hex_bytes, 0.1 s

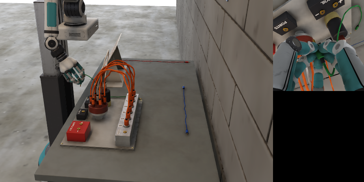R -308 659 1531, 54 84 -3, 84 -54 5, 13, tips 0 -15 144, 12 -3 145, 10 11 143, -8 11 143, -10 -2 146. Base. Camera 832, 0 42 91, 100 0 0

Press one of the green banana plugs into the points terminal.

6F77A687A7C57EF869F0E800800800800800800800800800800800800800800800800800800
